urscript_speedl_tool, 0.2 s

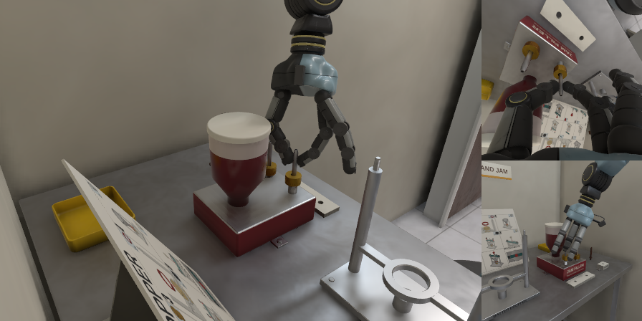R 106 331 604, -7 93 -35, 95 -5 -31, 3, tips 0 -16 175, 30 94 176, 0 11 177, -30 95 176. Camera 1268, 1 50 87, 100 -1 0

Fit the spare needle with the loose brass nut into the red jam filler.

speedl(in_tool([0.018, -0.002, 0.041, 0.00, 0.00, 0.00]), a=5)
rq_move(255)
set_thumb([0.000, 0.000, 0.000])
set_index([0.000, 0.000, 0.000])
set_middle([0.000, 0.000, 0.000])
set_ring([0.000, 0.000, 0.000])
